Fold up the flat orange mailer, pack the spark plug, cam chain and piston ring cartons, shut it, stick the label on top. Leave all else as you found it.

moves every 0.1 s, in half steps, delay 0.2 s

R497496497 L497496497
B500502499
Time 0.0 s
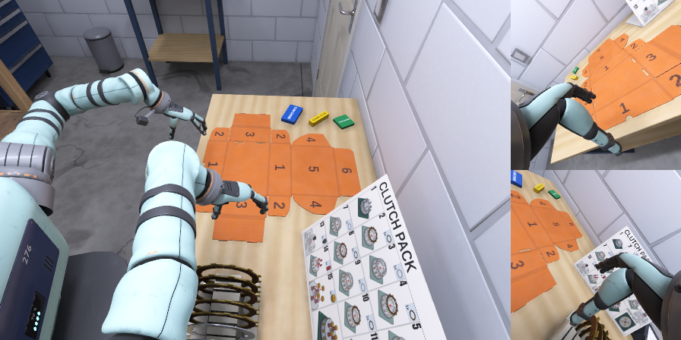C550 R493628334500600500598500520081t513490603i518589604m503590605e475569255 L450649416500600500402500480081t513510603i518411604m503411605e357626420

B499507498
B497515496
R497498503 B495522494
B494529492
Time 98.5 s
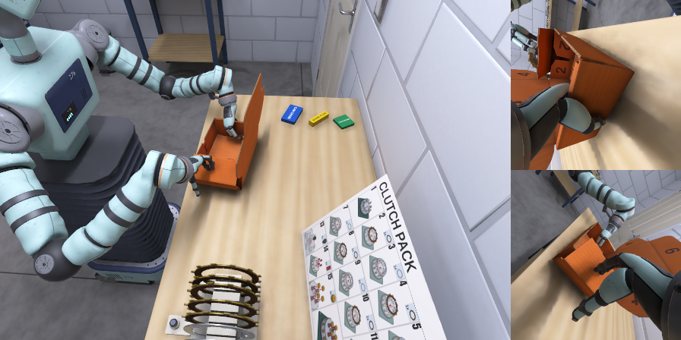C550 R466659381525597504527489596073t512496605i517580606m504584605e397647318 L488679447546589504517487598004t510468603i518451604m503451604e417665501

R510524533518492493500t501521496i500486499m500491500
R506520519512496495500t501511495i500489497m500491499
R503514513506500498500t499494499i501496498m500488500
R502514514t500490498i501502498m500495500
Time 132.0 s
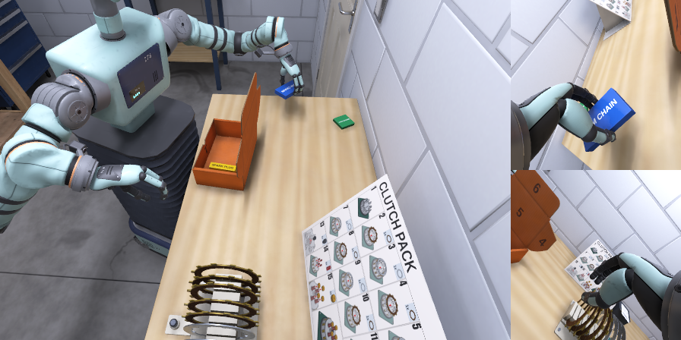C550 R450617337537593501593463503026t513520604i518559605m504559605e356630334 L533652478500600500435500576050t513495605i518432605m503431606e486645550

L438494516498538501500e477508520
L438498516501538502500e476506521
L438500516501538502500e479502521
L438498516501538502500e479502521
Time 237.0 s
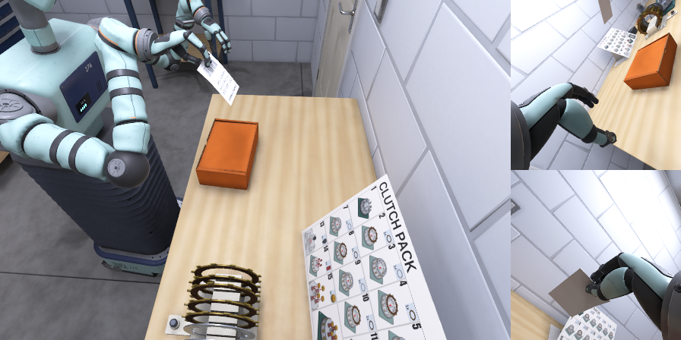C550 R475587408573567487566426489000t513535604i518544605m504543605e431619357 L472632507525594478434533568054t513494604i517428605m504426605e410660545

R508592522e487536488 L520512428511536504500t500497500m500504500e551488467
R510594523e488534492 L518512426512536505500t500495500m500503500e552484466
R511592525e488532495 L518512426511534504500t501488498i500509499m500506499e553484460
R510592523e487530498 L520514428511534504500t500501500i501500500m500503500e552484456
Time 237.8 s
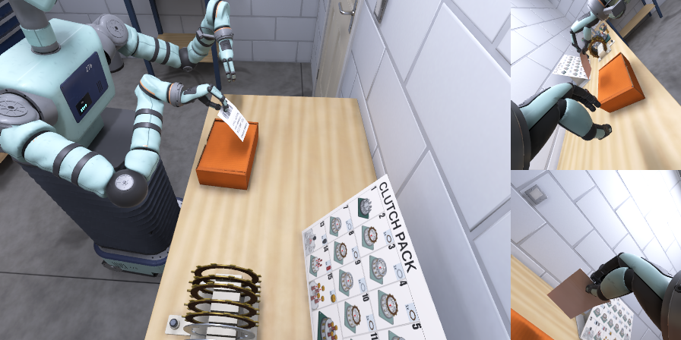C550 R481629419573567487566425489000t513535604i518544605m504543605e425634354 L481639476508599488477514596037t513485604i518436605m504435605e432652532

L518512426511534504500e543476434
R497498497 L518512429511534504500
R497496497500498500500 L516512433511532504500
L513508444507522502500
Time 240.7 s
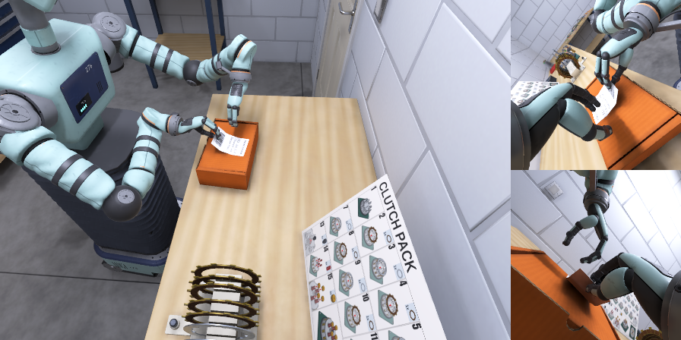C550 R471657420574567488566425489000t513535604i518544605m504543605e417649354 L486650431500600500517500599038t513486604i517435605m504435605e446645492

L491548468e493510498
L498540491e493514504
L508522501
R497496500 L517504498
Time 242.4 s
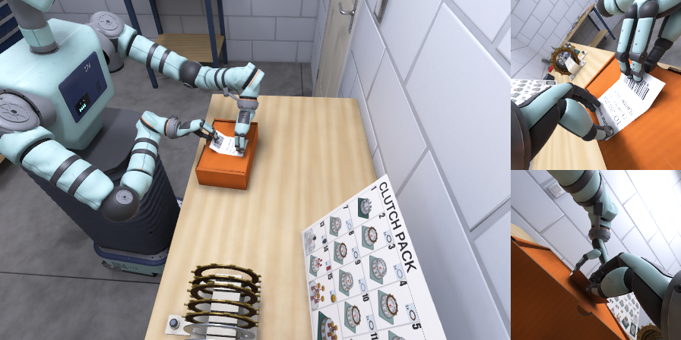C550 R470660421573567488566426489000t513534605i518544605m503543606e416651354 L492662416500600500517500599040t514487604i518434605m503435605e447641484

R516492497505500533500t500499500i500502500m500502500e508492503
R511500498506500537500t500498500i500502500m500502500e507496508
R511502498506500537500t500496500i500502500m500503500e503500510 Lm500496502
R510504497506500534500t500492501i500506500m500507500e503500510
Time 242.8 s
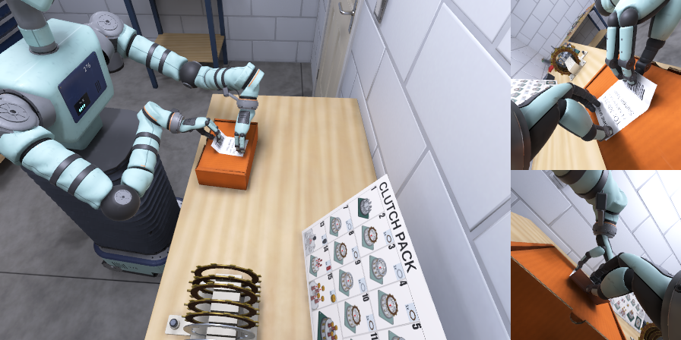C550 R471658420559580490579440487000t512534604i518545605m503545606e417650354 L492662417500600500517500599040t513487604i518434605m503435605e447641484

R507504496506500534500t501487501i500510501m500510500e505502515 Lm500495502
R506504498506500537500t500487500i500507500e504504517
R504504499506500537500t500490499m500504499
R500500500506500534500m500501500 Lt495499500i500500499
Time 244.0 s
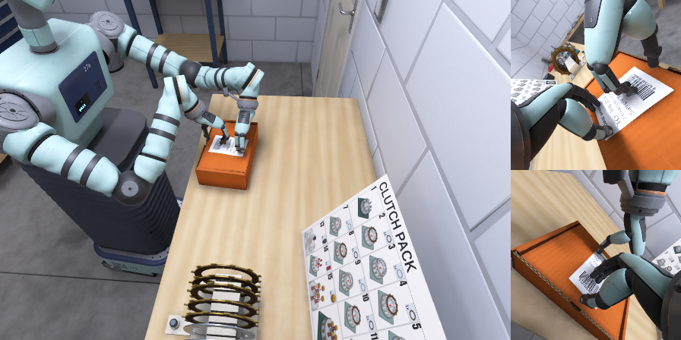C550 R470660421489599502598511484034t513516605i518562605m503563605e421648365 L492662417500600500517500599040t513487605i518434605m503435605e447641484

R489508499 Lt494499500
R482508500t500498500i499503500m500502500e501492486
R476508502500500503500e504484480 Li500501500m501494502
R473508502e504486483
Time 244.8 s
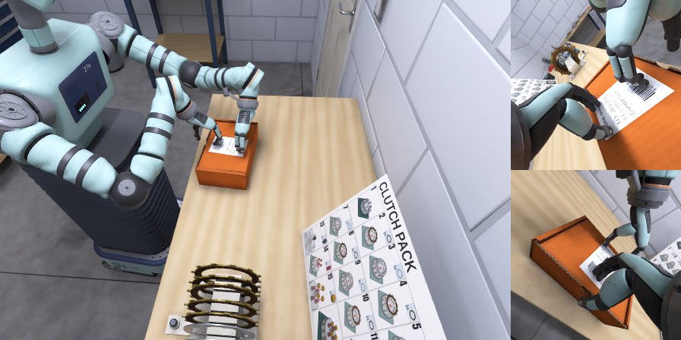C550 R462661423488599502598512484045t513512605i517572605m503567605e423643360 L492662417500600500517500599039t512487605i518434605m504435605e447641484

Li499501499
Ri500492501 Lt497499499
R499502498t500497500i500498501m500503500 L501516502t498502500i499499500m500490502
R500488500t500495500i500502501m500506500e509472492 L501504502t498507500i500493501m500485502
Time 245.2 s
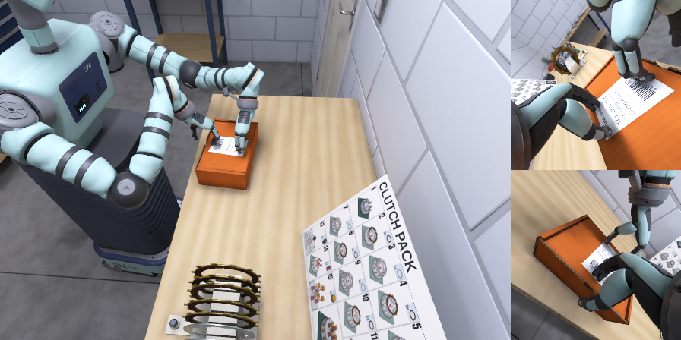C550 R461662423488599502598513484042t513512605i517567605m503567605e423642358 L492662417501600500517500599039t511486605i518435605m504435605e447641484

R499468496i500504500m500505500e518448484 L500486503t498509500m500484502
R496448480500496500500i500505500e513444473 L495464510t500508500m499484501
R490440464500492497500i500504499e499460459 L485446523500498500500t503503500m499498499
R484446445501482492500e476494447 L474448543499488498500t503500500m500506499
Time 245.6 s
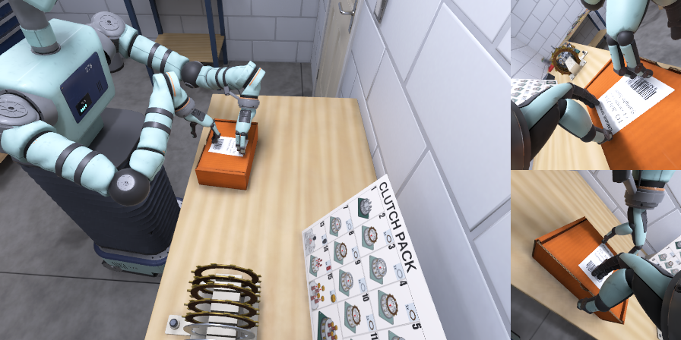C550 R461657422486599502598514484050t512508605i517569606m503572605e426636357 L492660417500600500517500599054t509493605i517429606m504422607e448640484

R483458428502474487500e454532437 L467460560496478498500m500508499
R485468421502470487500e441550437 L465470567494470500500t501499500m500506499
R486470420501468486500e438552443 L465474567496466501500
R488470418501468486500e436550450 L467476566496464501500
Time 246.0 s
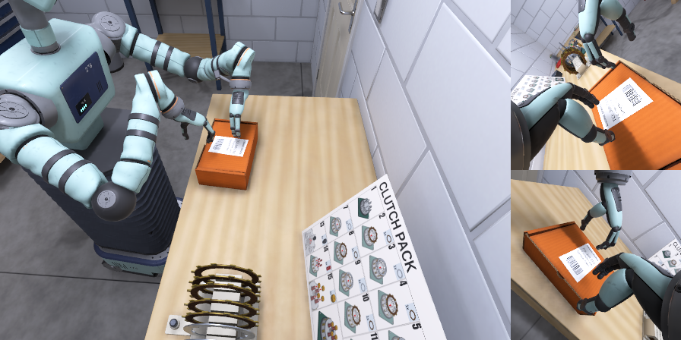C550 R459647409493600503600507500052t512507605i517571605m503572605e421633345 L487650427502600498505502600054t512494604i517429606m503426606e448642495

R486472420501468486500e435546458 L465476567494464500500
R485472424501468486500e439542468 L465474567494464500500
R487474429501470486500e446540480 L466472568494464500500
R490480445500470487500e458538494 L466474568494464500500
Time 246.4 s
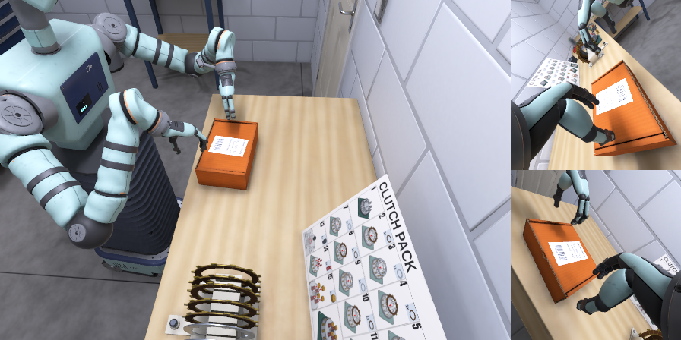C550 R456641391504600504597496524052t512507605i517572605m503572605e407643333 L480645441504600495478506597053t512494604i517429606m503428605e444647512

R494486463500470487500 L466474568496464501500
R496492483501482492500 L470476563496464501500
R496496495500494497500 L472480556494464500500
L477482544494464500500e477494541
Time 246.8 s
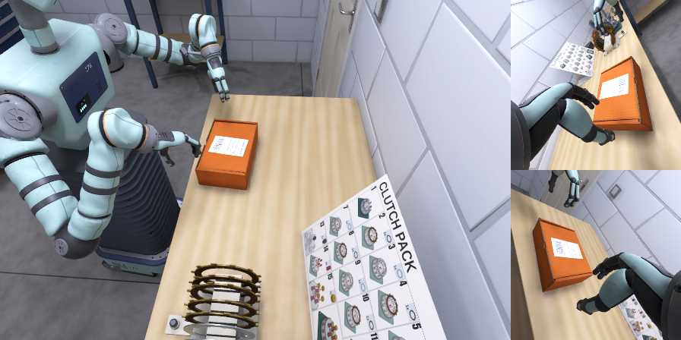C550 R455637380512599507588486545052t512507605i517572605m503572605e397651331 L473640455506599492453510588053t512494605i517429606m503428605e438647528

L484486530494468500500e484494527
L492494515497480500500
hold
hold
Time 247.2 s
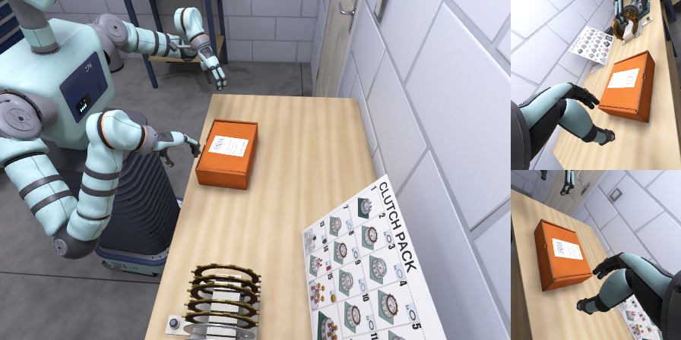C550 R454637380513599507588485546052t512507605i517572605m503572605e396652331 L469637464510599489433514573053t512494605i517429606m503428605e433644538

R500498500
L497496500
L497496500
hold
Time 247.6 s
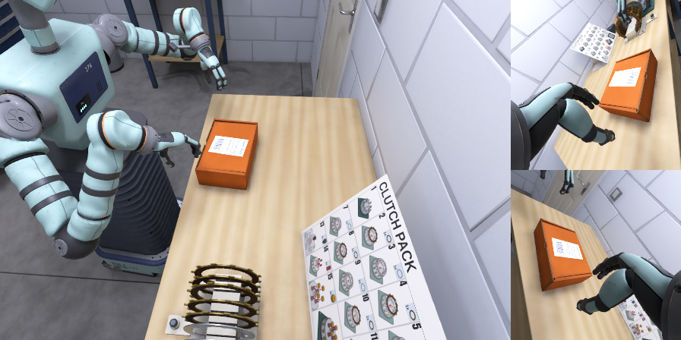C550 R455637380513599507588486546052t512507605i517572605m503572605e396652331 L469637464510599490432514572053t512494605i517429606m503428605e433644539

R497498500
hold
hold
hold
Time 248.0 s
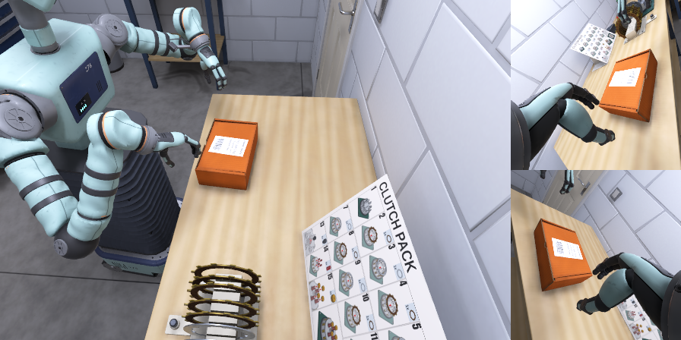C550 R455637380513599507588486546052t512507605i517572605m503572605e396652331 L469637464510599490432514572053t512494605i517429606m503428605e433644539

hold
hold
hold
hold
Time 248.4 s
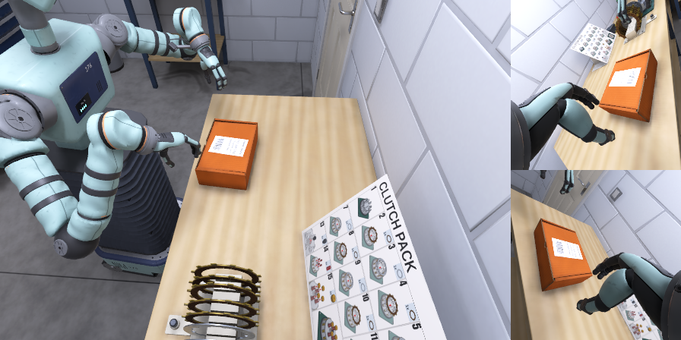C550 R455637380513599507588486546052t512507605i517572605m503572605e396652331 L469637464510599490432514572053t512494605i517429606m503428605e433644539

done
